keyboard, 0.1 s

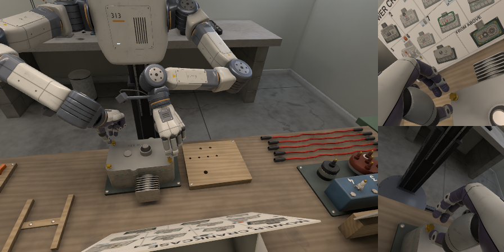R -250 461 498, 1 100 5, 10 -6 99, 19, tips 15 30 125, 24 63 126, 6 63 126, -10 40 66, -21 39 60. L -51 457 438, 10 99 -2, -40 6 91, 19, tips 15 -30 125, 24 -64 125, 6 -63 125, -10 -40 66, -21 -39 60. Base. Camera 604, 2 63 77, 100 -3 0

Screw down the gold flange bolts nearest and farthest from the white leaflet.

L> d1 f1 s3 k1 q3 j2
